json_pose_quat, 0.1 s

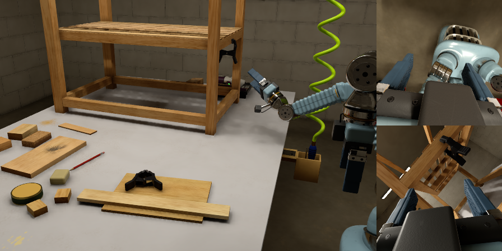R 610 -521 251, 77 -44 47, -2 -74 -67, 90. L 280 248 251, 0 0 -100, 0 -100 0, 94. Camera 391 988 623, 30 -88 -37, -95 -32 1
{"right": {"position": [0.610, -0.521, 0.251], "rotation": [0.144, -0.398, 0.328, -0.845], "gripper": 0.090}, "left": {"position": [0.280, 0.248, 0.251], "rotation": [0.000, 1.000, 0.000, -0.001], "gripper": 0.094}}

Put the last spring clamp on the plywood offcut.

{"right": {"position": [0.637, -0.564, 0.257], "rotation": [0.145, -0.399, 0.329, -0.844]}, "left": {"rotation": [0.001, 1.000, 0.000, -0.001]}}
